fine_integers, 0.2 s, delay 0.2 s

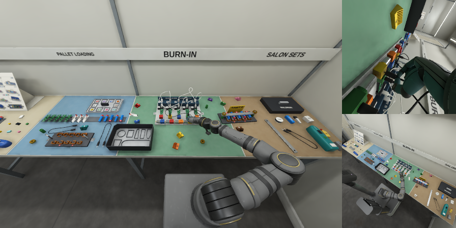R 559 14 64, 87 4 -49, -1 100 7, 0, tips 14 31 90, 16 44 91, 5 37 54. Base. Head 0 48. Camera 16 158 699, 67 0 -74, 0 -100 0
55889,1395,6444,325,20784,735,0,1377,3056,9004,1585,4413,9134,543,3733,5407,0,0,0,0,8392

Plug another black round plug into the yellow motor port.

55927,1301,5646,329,20796,733,15,1546,3404,8887,1661,3995,8933,543,3737,5390,1,-7,0,-6,8393
